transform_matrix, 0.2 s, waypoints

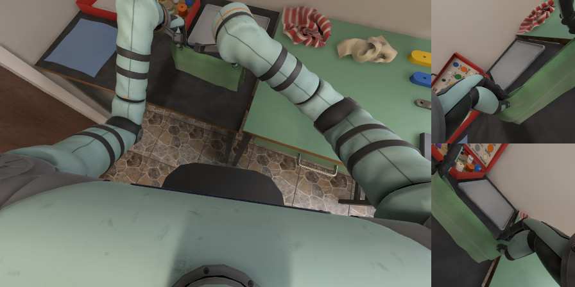R 483 1 141, -1 1 -100, 98 -21 -1, 1, tips 11 39 101, 19 48 106, 4 55 105. L 534 177 144, -1 1 -100, -98 21 1, 0, tips 11 -39 102, 18 -46 106, 3 -54 104. Base. Head 8 66. Camera 107 0 548, 29 6 -95, 14 -99 -2
right matrix: 0.212 0.977 -0.012 0.483 0.977 -0.211 0.011 0.001 0.008 -0.014 -1.000 0.141; gripper: 0.001; thumb: 0.011 0.039 0.101; index: 0.019 0.048 0.106; middle: 0.004 0.055 0.105
left matrix: -0.211 -0.977 -0.007 0.534 -0.977 0.211 0.007 0.177 -0.006 0.008 -1.000 0.144; gripper: 0.000; thumb: 0.011 -0.039 0.102; index: 0.018 -0.046 0.106; middle: 0.003 -0.054 0.104
base: 0.000 0.000 0.000
head: 0.139 1.152

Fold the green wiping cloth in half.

right matrix: 0.211 0.977 -0.013 0.484 0.977 -0.211 0.006 0.006 0.003 -0.014 -1.000 0.141; gripper: 0.000; thumb: 0.016 0.061 0.089; index: 0.016 0.026 0.094; middle: 0.004 0.045 0.101
left matrix: -0.211 -0.977 -0.008 0.535 -0.978 0.211 0.003 0.182 -0.002 0.008 -1.000 0.142; thumb: 0.017 -0.065 0.087; index: 0.016 -0.021 0.093; middle: 0.003 -0.046 0.101
base: 0.007 0.034 0.000
